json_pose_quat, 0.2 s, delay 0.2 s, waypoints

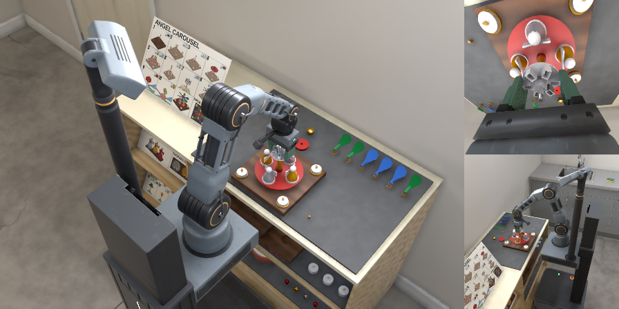R 434 26 156, 0 0 -100, -1 100 0, 58. Base. Camera -457 -639 1421, 46 46 -76, 69 -72 -2
{"arm": {"position": [0.434, 0.026, 0.156], "rotation": [0.002, 0.005, -1.000, 0.002], "gripper": 0.058}, "base": [0.000, 0.000, 0.000]}

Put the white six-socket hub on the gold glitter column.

{"arm": {"rotation": [0.007, 0.005, -1.000, 0.001], "gripper": 0.068}, "base": [0.000, 0.000, 0.001]}
